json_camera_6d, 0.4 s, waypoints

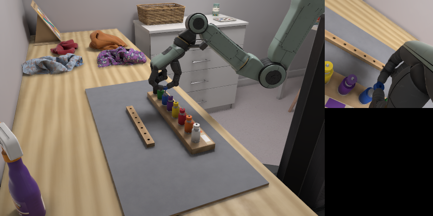R 9 -70 990, 1 90 44, -96 13 -25, 3, tips 22 40 128, 24 72 130, 8 54 75, -14 52 67. Camera 512, 0 -88 -48
{"arm": {"position": [0.009, -0.070, 0.990], "rotation": [0.277, 0.419, -0.865, -0.961, 0.126, -0.247], "gripper": 0.003, "thumb": [0.022, 0.040, 0.128], "index": [0.024, 0.072, 0.130], "middle": [0.008, 0.054, 0.075], "ring": [-0.014, 0.052, 0.067]}}

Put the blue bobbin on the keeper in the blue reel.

{"arm": {"position": [0.010, -0.063, 0.996], "rotation": [0.276, 0.419, -0.865, -0.961, 0.126, -0.246], "gripper": 0.000, "thumb": [0.023, 0.046, 0.126], "index": [0.025, 0.066, 0.127], "middle": [0.008, 0.054, 0.075], "ring": [-0.014, 0.052, 0.067]}}
